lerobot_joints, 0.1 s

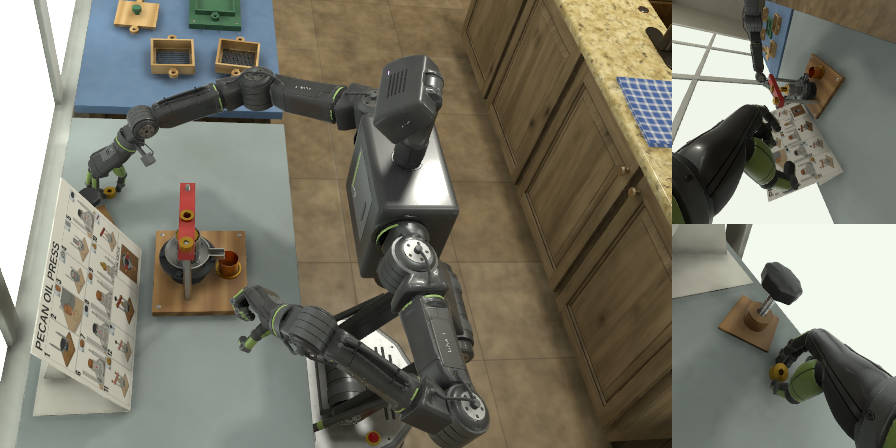R joints 74 34 -85 52 83 -42 -2, 678 -255 20, 0 0 -100, 94 34 0, 26, tips 15 24 124, 24 64 126, 6 65 125, -10 41 66, -21 39 60. L joints 98 99 -74 125 123 -62 -76, 373 317 292, 63 -1 -78, 0 100 -1, 33, tips 15 -14 109, 16 -81 110, 6 -43 74, -10 -40 66, -21 -39 60. Torso joints 447. Base. Camera 441 1003 1447, -18 -62 -77, -98 11 15
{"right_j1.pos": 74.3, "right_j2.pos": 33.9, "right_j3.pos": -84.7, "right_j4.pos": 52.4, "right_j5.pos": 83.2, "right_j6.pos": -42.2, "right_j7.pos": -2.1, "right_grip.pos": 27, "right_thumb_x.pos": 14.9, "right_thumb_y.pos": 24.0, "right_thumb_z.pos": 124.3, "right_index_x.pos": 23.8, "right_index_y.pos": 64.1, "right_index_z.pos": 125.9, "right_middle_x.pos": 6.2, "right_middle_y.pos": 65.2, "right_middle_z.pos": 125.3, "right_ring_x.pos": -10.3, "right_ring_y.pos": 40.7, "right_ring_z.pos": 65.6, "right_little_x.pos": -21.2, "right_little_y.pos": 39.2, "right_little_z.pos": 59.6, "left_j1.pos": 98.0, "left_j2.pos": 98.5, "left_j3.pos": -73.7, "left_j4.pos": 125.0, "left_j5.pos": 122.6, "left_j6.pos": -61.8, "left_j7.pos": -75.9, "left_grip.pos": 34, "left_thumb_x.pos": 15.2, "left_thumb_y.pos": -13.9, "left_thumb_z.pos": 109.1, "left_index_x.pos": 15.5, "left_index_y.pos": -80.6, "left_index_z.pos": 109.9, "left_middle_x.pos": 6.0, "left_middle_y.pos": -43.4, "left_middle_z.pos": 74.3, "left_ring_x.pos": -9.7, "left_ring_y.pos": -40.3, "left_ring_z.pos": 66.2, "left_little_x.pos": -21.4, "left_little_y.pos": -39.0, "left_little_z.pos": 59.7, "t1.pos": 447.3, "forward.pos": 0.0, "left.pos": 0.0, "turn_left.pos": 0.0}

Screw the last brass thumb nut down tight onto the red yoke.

{"right_j1.pos": 75.5, "right_j2.pos": 34.5, "right_j3.pos": -83.7, "right_j4.pos": 53.4, "right_j5.pos": 84.5, "right_j6.pos": -44.3, "right_j7.pos": -4.6, "right_grip.pos": 10, "right_thumb_x.pos": 15.9, "right_thumb_y.pos": 30.0, "right_thumb_z.pos": 123.4, "right_index_x.pos": 22.8, "right_index_y.pos": 61.1, "right_index_z.pos": 124.9, "right_middle_x.pos": 6.2, "right_middle_y.pos": 63.2, "right_middle_z.pos": 124.3, "right_ring_x.pos": -10.3, "right_ring_y.pos": 40.6, "right_ring_z.pos": 62.6, "right_little_x.pos": -21.2, "right_little_y.pos": 39.2, "right_little_z.pos": 56.6, "left_j1.pos": 98.0, "left_j2.pos": 98.6, "left_j3.pos": -73.7, "left_j4.pos": 125.0, "left_j5.pos": 122.6, "left_j6.pos": -61.8, "left_j7.pos": -75.9, "left_grip.pos": 35, "left_thumb_x.pos": 15.1, "left_thumb_y.pos": -13.7, "left_thumb_z.pos": 109.2, "left_index_x.pos": 15.4, "left_index_y.pos": -80.8, "left_index_z.pos": 110.4, "left_middle_x.pos": 6.0, "left_middle_y.pos": -43.5, "left_middle_z.pos": 73.7, "left_ring_x.pos": -9.7, "left_ring_y.pos": -40.4, "left_ring_z.pos": 65.9, "left_little_x.pos": -20.8, "left_little_y.pos": -39.4, "left_little_z.pos": 59.0, "t1.pos": 447.4, "forward.pos": 0.0, "left.pos": 0.0, "turn_left.pos": 0.0}
